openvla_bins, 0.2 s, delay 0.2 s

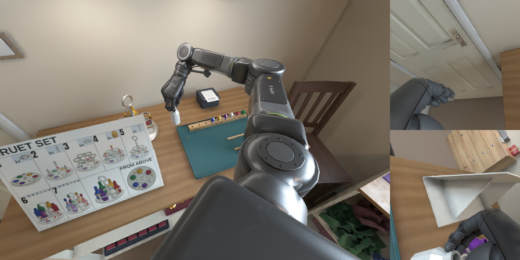R -94 -102 671, -15 62 77, -49 63 -60, 13, tips 15 31 124, 23 58 125, 6 60 125, -10 42 56, -22 41 51. L -582 33 150, -2 68 73, 81 44 -39, 96, tips 15 12 123, 21 -106 124, 4 -106 125, -13 -107 122, -28 -104 102. Base. Head -54 46. Camera 604, 2 -68 -73

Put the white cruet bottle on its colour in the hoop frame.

91 123 125 128 122 123 1 128 128 128 128 128 128 128 128 128 128 128 128 128 128 128 128 128 128 128 128 128 255 128 128 128 128 128 128 128 128 128 128 128 128 128 128 128 128 128 128 128 128
